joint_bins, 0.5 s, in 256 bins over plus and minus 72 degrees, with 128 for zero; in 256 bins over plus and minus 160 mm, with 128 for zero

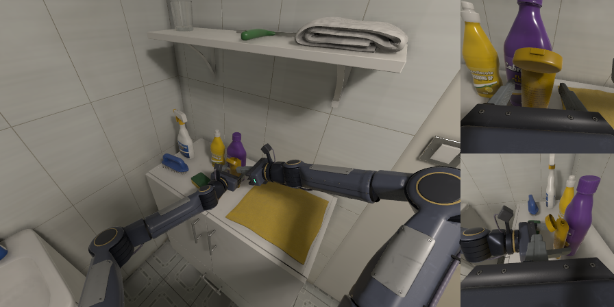R joints 40 38 46 102 42 12 -102, 604 -135 185, 65 64 -42, 70 -71 0, 0. L joints 17 98 74 77 10 -28 69, 697 -134 104, 78 -60 -18, -61 -80 1, 86. Torso joints 517. Camera 59 -14 694, 78 -12 -61, -15 -99 0

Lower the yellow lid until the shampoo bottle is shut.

120 134 124 122 126 125 130 0 128 128 128 128 128 128 128 116 128
